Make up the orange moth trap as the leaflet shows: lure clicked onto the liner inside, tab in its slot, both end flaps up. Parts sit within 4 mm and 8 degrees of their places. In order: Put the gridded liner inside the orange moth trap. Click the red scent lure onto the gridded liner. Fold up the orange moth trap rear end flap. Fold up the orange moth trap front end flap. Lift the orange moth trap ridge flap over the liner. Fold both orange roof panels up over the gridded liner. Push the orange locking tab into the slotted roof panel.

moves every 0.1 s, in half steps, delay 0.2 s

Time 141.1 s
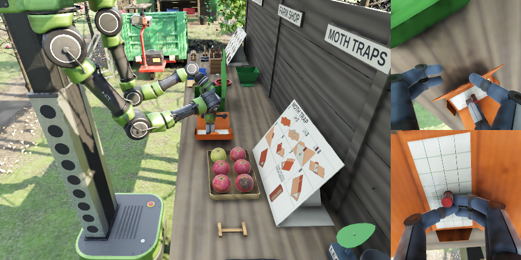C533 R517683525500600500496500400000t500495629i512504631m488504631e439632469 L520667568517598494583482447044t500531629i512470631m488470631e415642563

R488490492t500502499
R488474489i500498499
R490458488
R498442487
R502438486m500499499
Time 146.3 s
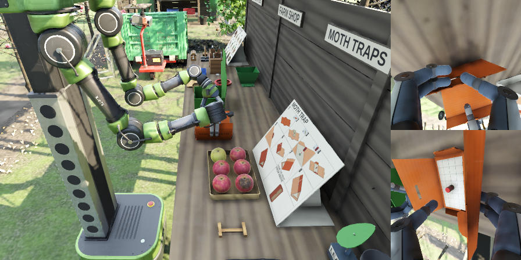C533 R521663515501588547497547412068t500457643i512542644m488542644e436635456 L522666551512593464592476468015t500516630i512484631m488485630e417641562

R500486524520500499500 L504500449464490510500
R500486527523500499500 L505508445464490513500
R500488524523500499500 L505514447469492515500
R499490521523500499500 L507520454482494513500
R498492517523500499500 L504524463492498512500
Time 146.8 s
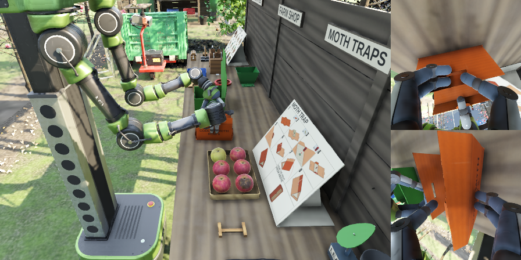C533 R521661520501582558498558418068t500457643i512543644m488542644e436635456 L523666541509582444595475479015t500516630i512484631m488485630e418641562

R498494514520500499500 L502528477499500507500m500500501
R498494514520500499500i500498500 L498532490
R499496513517502499500 L497530503
R499498510517500499500 L496528510
L499520510
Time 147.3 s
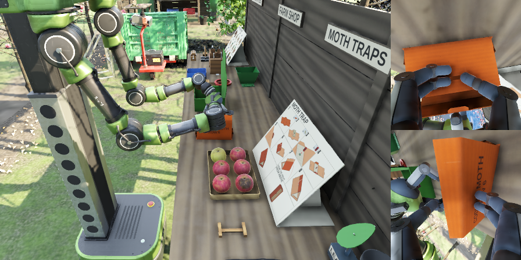C533 R521659523502572569498569428068t500457643i512543644m488542644e435636456 L524671535504580440596481482015t500516630i512484631m488485631e419641562

Lm500499501
R499498501i500499499
hold
hold
Ri500499500 Lm500498500
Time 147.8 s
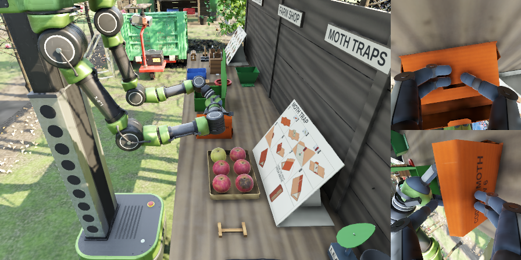C533 R522659525502568574498574432068t500457643i512542644m488542644e435636456 L524675537505580440596481482015t500516630i512484631m488485631e419641562

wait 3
R499506504511502500500t500508489m500492489 L497498500
R500512511520504499500t500512486m500488486 L497496503
R501516514521504498500t500511488m500500501
R501516517t500503499i500498499m500503503 L497496503m500500501
R499514516501500499500t500499501i500495496m500499498
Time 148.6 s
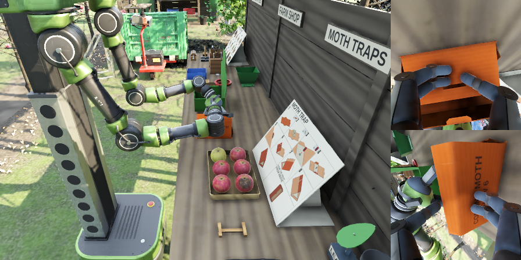C533 R522660526503562579497579438052t500468631i512541643m488533635e434636456 L524674537505580440596481482015t500516630i512484631m488484630e419641562

R499512516492500500500t500503499i500491494m500491491
R498512514479500502500t500505496i500491494m500491492
R499512513469500501500m500495496
R499512510462500503500t500506497i500494493m500495498
R499512507460500502500
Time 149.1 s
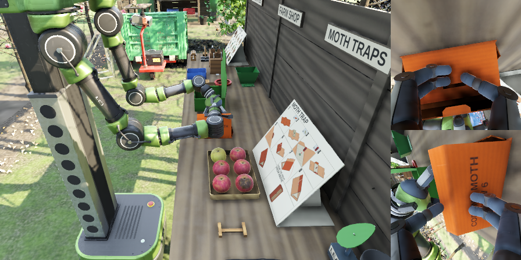C533 R522664529503568574497574433041t500472629i512532637m488528631e435635457 L524674538505580440596481482015t500516630i512484631m488484631e419641562

R499508504469500501500i500497495m500496499
R499504501479500499500t500504499i500496497m500496499 Lm500501500
R499502499489500500500t500497502i500499499m500501501
Rt500496503i500499500
Rt500494503m500503501
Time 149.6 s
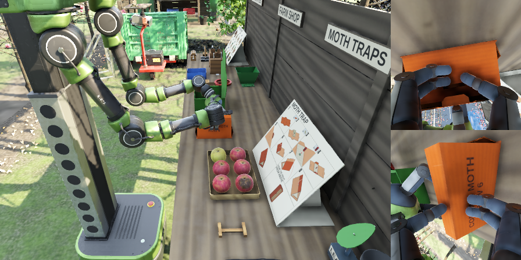C533 R522666530502581558497558419031t500477627i512526630m488523629e437635460 L524674538505580440596481482015t500516630i512484631m488485631e419641562

Rt500496502
Lm500500499
hold
hold
Rt500501499
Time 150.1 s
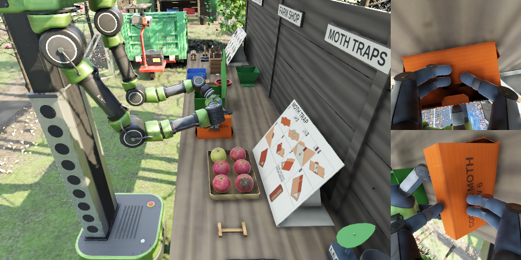C533 R522666530502582558496558418038t500471631i512526630m488526630e437635460 L524674538505580440596481482015t500516630i512484631m488485630e419641562

hold
R499500501496500499500i500495500m500495500
R502502504487496499500 Lm500499501
R503504506480496501500m500495500
R502508507475496501500i500495500m500495500
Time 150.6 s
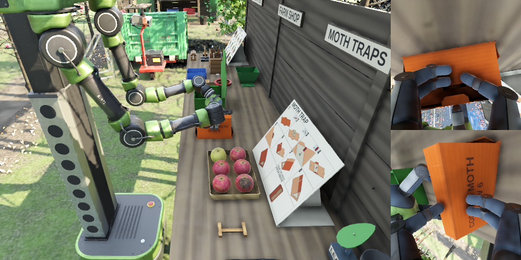C533 R522666530502583556497556417034t500471630i512523630m488523630e437634460 L524674538505580440596481482015t500516630i512484631m488485630e419641562

R500508506469498501500t500502499i500499500m500499500
R500510503466500501500t500504498i500499499m500499499
R499510501463500501500t500504499 Lm500499502
R499510499465500500500
R498510496466500501500i500499500m500499500
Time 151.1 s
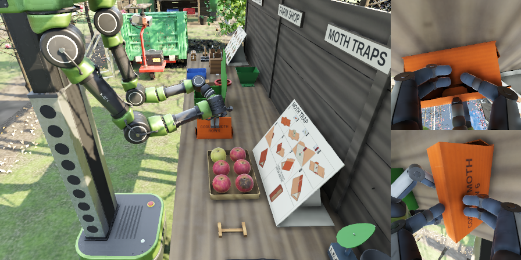C533 R523668530500593537498537407029t500474628i512519629m488520629e441632464 L524674538505580440596481482015t500516630i512484631m488485630e419641562

R498510493469500501500 Lm500498502
R498508493475500501500t500502500 L500500497
hold
Ri500500501m500499501
hold
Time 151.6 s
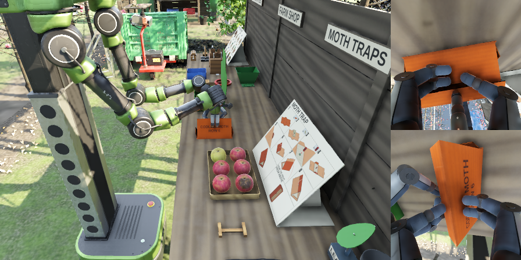C533 R523669530500598518498518402026t500476627i512519629m488519629e444630468 L524674538505580440596481482015t500516630i512484631m488484631e419641562

hold
R499498499500500500500 Lm500499500
hold
hold
Rt500502500i500498499m500499499 Lm500501499
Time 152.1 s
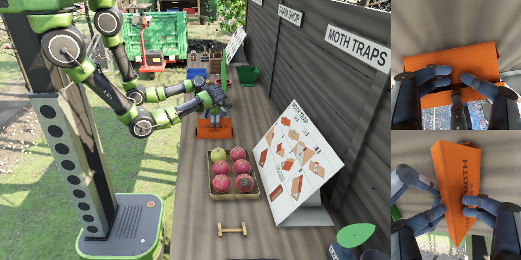C533 R523669530500598518498518402026t500476628i512519630m488518630e444630468 L524674538505580440596481482015t500516630i512484631m488483632e419641562

Rm500498499
hold
R499500499503500500500i500499500m500499500
R497498497517500499500t500501500i500500501m500500501
R497496497531500499500t500499500i500501500m500501500
R497494494540500498500t500498500i500503500m500503500
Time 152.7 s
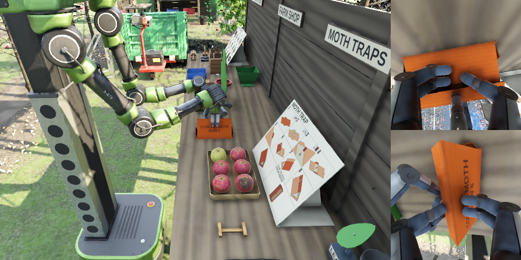C533 R523668530500598520498520402025t500476628i512518630m488518630e443630468 L524674538505580440596481482015t500516630i512484631m488484631e419641562

R497494494542500498500t500497500i500504500m500504500
R498492496545500498500m500503500
R497494497542502498500
R497494497531502499500t500499499 L497500497
L498500496
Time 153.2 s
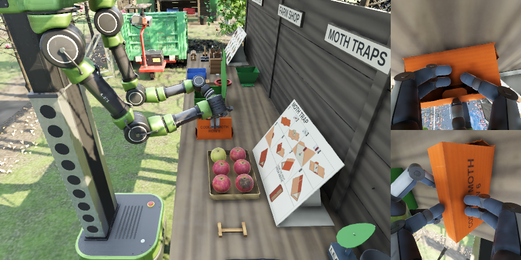C533 R523667530501588547498547412033t500473628i512522630m488522630e439633462 L524674538505580440596481482015t500516630i512484631m488484630e419641562

R499498499506500500500 L498502496
L498502496
hold
hold
hold
Rt500501501
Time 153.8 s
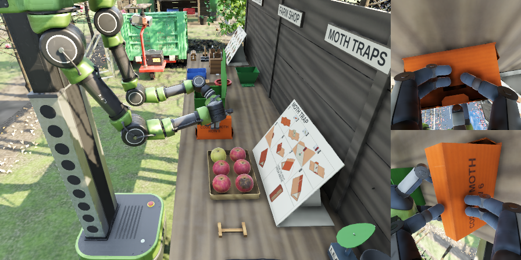C533 R523666530501585553498553415034t500472627i512522630m488523630e439634461 L524675537505580440596481482015t500516630i512484631m488485630e419641562

Rm500499500
Lm500499502
hold
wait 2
R499498499514500499500
R498498496525500499500t500500499
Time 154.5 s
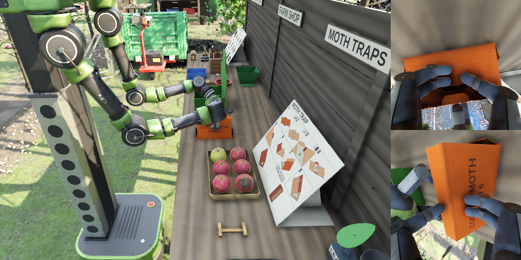C533 R523666530501585553498553415033t500473628i512522630m488523630e439634461 L524675537505580440596481482015t500516630i512484631m488485630e419641562

R498496493534500499500 L498500496
R498494490534500499500t500501500 L498502496
R497494492528500499500t500502500 L497504494
R498494493523500499500 L497504494
R498496496 L497504494
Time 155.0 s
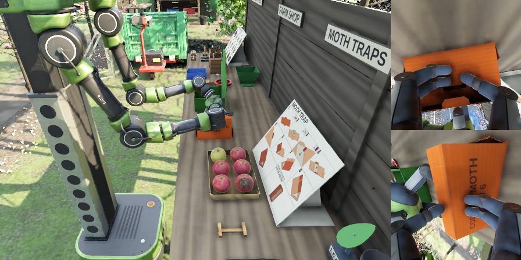C533 R523665529501574567499568426032t500473628i512522630m488522630e437635458 L524675537504580440596481482015t500516630i512484631m488485631e419641562

L498502496m500498501
R499498499503500500500
hold
hold
hold
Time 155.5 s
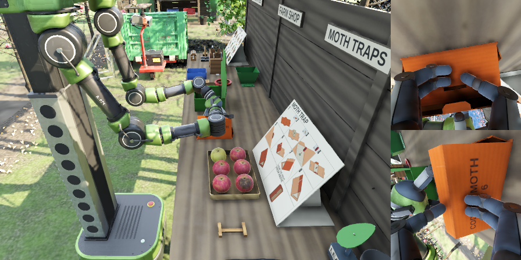C533 R523665528502568573499573432031t500475628i512522630m488522630e437635457 L524675536504580440596481482015t500516630i512484631m488485631e419641562

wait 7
R497500503
Lm500498501
hold
hold
R497502506486500501500
R498506509472500501500
R498508511459500500500
R498508511456500500500 Lm500498502
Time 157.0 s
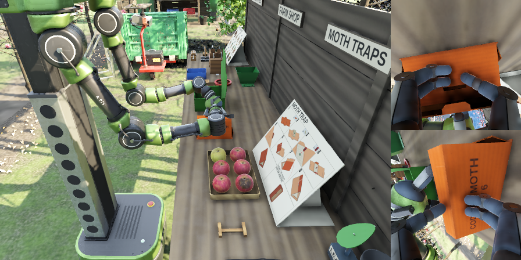C533 R523665529501574567499567426030t500475628i512522629m488522629e437635458 L524675536505580440596481482015t500516630i512484631m488484630e419641562

R498510511455500502500
R498510511458500502500m500501501
R498510509469500501500
R497508506
Rt500501500m500501502
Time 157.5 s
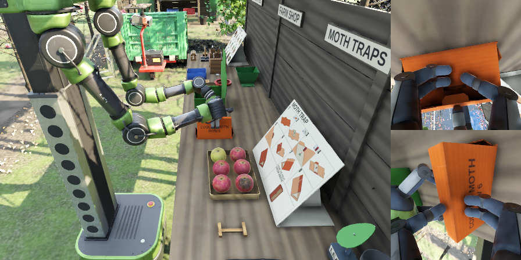C533 R523667530501590545498545410030t500475628i512522629m488522629e440633462 L524675536505580440596481482015t500516630i512484631m488484630e419641562

hold
Ri500500502
Rm500501503
hold
hold
hold
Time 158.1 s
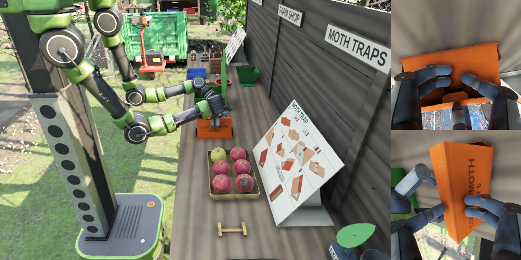C533 R523667530501591542498542409030t500475628i512522629m488522629e440633463 L524675536505580440596481482015t500516630i512484631m488484630e419641562

R499508501497500500500
R497510500494500500500m500501503 L499500499m500498503
R497512500493500499500t500501501
R497512500492500500500
R499514499492500500500 L499500499m500497502
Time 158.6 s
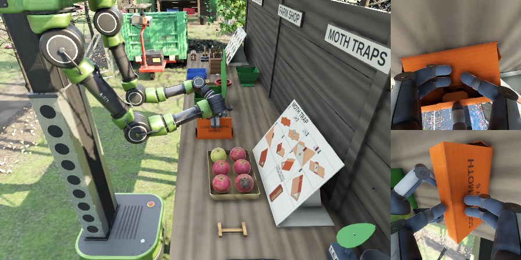C533 R523667530501592540499540408030t500475628i512522630m488522630e441632463 L524675536505580440596481482015t500516630i512484631m488485631e419641562

R499516499492500500500m500501502
R497516497492502500500
R496516499492502500500t500500499
hold
Rm500500501
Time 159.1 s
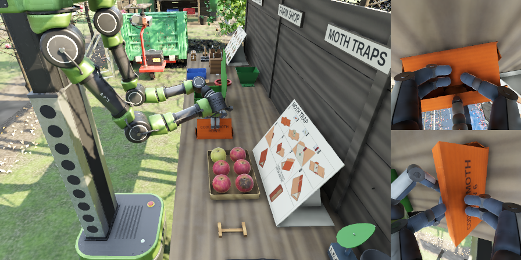C533 R523668529501594534498534406030t500475628i512522630m488523631e441632464 L524675536505580440596481482015t500516630i512484631m488485631e419641562

hold
hold
R497508500
hold
Rt500500501m500499500
Lm500497501
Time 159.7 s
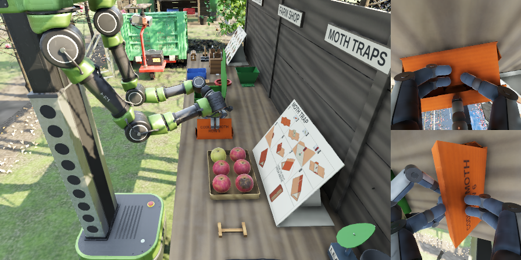C533 R523669529501594533498533406031t500475627i512522630m488523631e441632464 L524675536505580440596481482015t500516630i512484631m488485631e419641562

hold
Ri500501500
hold
Ri500500499
Rt500501500
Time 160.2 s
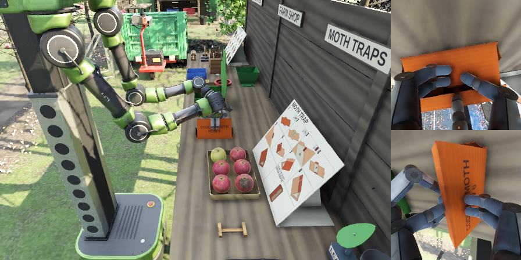C533 R523669529501594533498533406031t500474628i512523630m488523630e441632464 L524675536504580440596481482015t500516630i512484631m488484630e419641562

hold
R496506502497500500500t500498502i500496501m500501501
R496504502493500502500
R497504500489500500500t500499501i500501501
R497506500485500502500t500504498i500499500m500497499 L499498501m500498502
R496506499486500501500m500497499 L499498504
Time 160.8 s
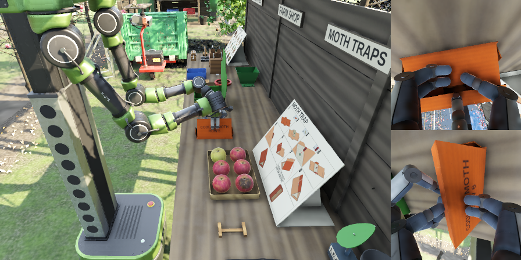C533 R523669529501595530498530405033t500473630i512522630m488523631e441632465 L524675536504580440596481482015t500516630i512484631m488484630e419641562

L499496507
L498496511
Rt500503500 L499494516
L499496516m500500499
Lm500501499
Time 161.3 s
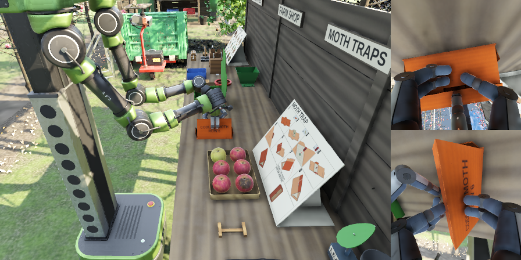C533 R523670529501597524498524403030t500475628i512521629m488522630e442631466 L524675538504580440596481482016t500516630i512484631m488483632e419641562

Ri500499500m500498500 L499498504m500502499
Rt500503499i500498500
hold
hold
R499502499
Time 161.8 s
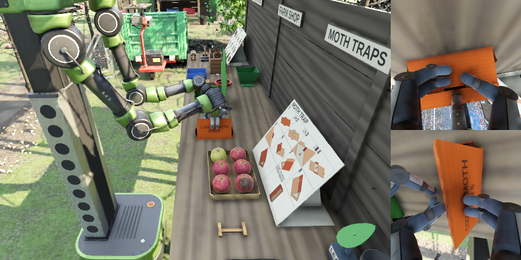C533 R523670528501597524498524403028t500475629i512520629m488521630e442631466 L524675540505580440596481482015t500516630i512484631m488484631e420641563

R497504500
R497506500
R499508501
R499508501
R499508501
R499510501500500500500
R499512501
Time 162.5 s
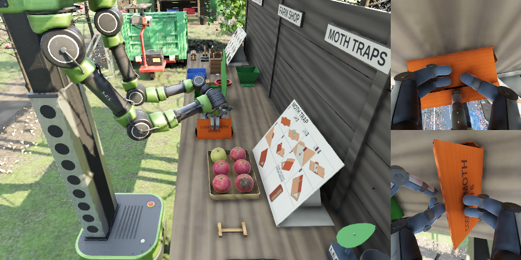C533 R523670529501597524498524403028t500475629i512520629m488521629e442631466 L524675540505580440596481482015t500516630i512484631m488484631e420641563

hold
hold
hold
R499512501496500502500
R497512503492500500500
R497510503486500501500t500504499i500500502m500500502
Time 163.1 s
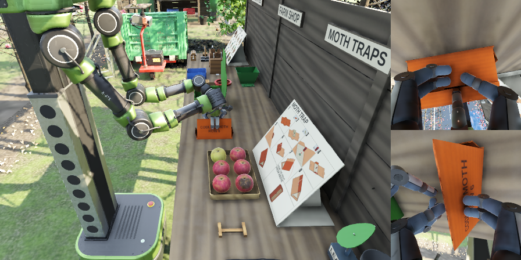C533 R523670529501597523498523403028t500475629i512520628m488521629e442631466 L524675540505580440596481482015t500516630i512484631m488484631e420641563

R497510503486500501500t500504499
R497512503486500501500
R499512501487500502500i500499501m500499501
hold
R497512500494500500500
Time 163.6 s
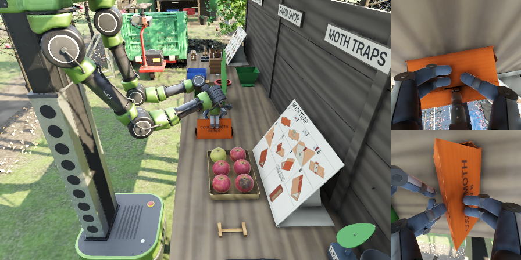C533 R523670529501599514498514401027t500477627i512521629m488522630e444630469 L524675540505580440596481482015t500516630i512484631m488484631e420641563

hold
hold
hold
L497488497t500504500i500496500m500496500
L493478493t500509500i500492500m500492500
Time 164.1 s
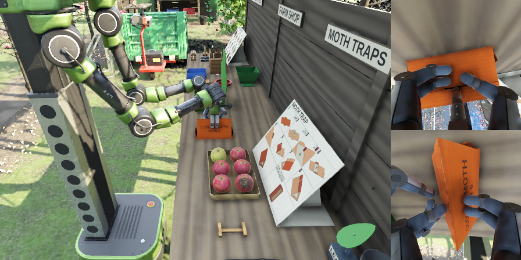C533 R523671529501599511498511401027t500477627i512521629m488522630e444629469 L524675540505580440596481482015t500516630i512484631m488484631e420641563

R497510500 L492470485
L492472479
R497508500 L495482479
R497506500 L495494482
L497502486
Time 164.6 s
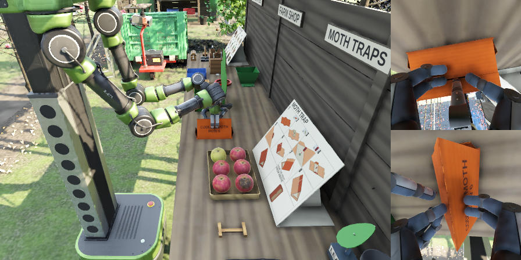C533 R523670529501599511498511401027t500477627i512521629m488522630e444629469 L523670537505580440596481482031t500525630i512477631m488477631e419641562

R497504500t500501500i500497499 L498504487
L498504490
L498504487
hold
Rm500497500 Lm500500501
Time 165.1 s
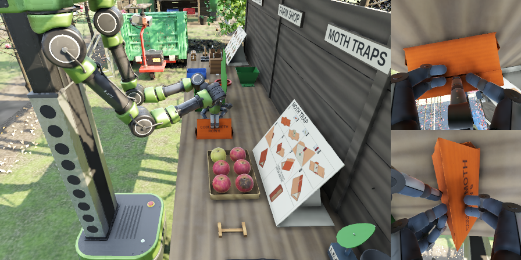C533 R523670529501599511498511401027t500478627i512522630m488522630e444629469 L523670535505580440596480482032t500525629i512476631m488476630e418641562

L498504490
hold
Lm500500501
hold
Ri500498499m500498500 L497502494m500500502
Rt500501500i500499500m500499500 L497498500
R497504500t500498500i500502500m500502500 L497496506
L499492510
L499492513
R499500499
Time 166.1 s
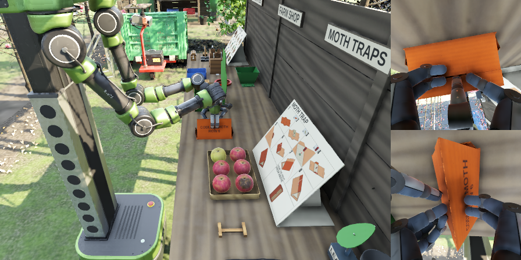C533 R523671529500599511498511401030t500476627i512523630m488524630e444629469 L523670536504580440596481482032t500525630i512476631m488476631e418641562

R499498499 Lm500500499
hold
L499498499
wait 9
R497488497t500492504i500509502m500509502 L496494516t500508500i500491500m500492500
R497476497t500491504 L493486534501502499500t500509501i500491501m500491501
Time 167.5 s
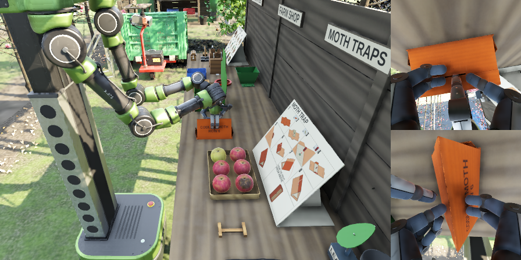C533 R523671529501599511498511401031t500476627i512524630m488524630e444629469 L523669537505580440596481482032t500525630i512476631m488476631e419641562

R499454499t500492502m500507501 L482472546508506497500
R497436497 L468460547517514494500t500503501
R484422491t500498500 L453450536526520489500
R467420480 L444444528532526486500
R446428467497500500500 L441440519533528485500
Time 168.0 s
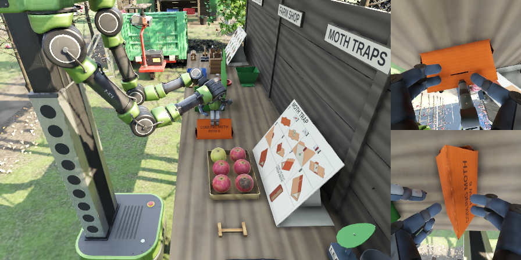C533 R522662529501599511498511401049t500467630i512532632m488533632e445629470 L519664545504584446594479474049t500534631i512468632m488467632e418641563

R429436456494500500500 L440440518533528485500
R419442449493500502500 L441442516533528485500
R419448452493500502500 L444444516532526486500
R441464464 L459460511522520491500
R467480480
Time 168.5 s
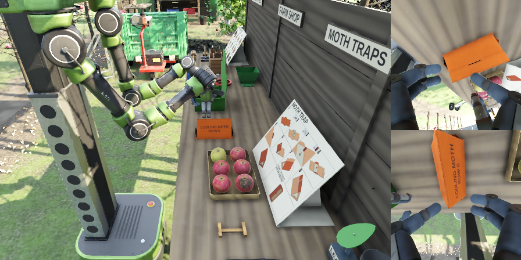C533 R509648520501600508498508400049t500466631i512532632m488533632e438633466 L507652550506594467585478451049t500534631i512468632m488467632e413642562

hold
hold
L499498499501500501500
hold
hold
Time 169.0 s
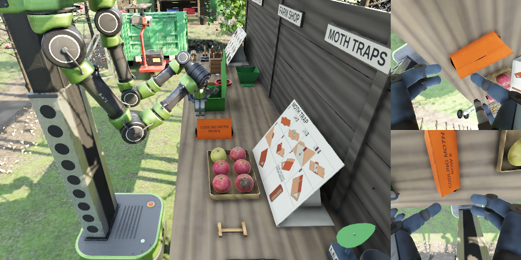C533 R505646518500600507498507400049t500466631i512532632m488533632e436634465 L505650551506596471582479446049t500534631i512468632m488467632e413642562

hold
hold
hold
hold
hold
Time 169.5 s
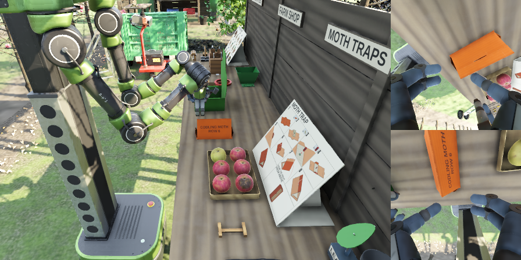C533 R505646518500600507498507400049t500466631i512532632m488533632e436634465 L504650551505596472582480446049t500534631i512468632m488467632e413642562

hold
hold
hold
hold
hold
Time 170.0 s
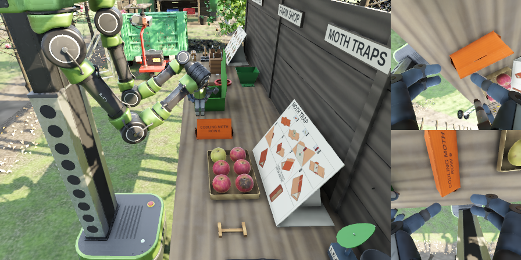C533 R505646518500600507498507400049t500466631i512532632m488533632e436634465 L504650551505596472582480446049t500534631i512468632m488467632e413642562

done
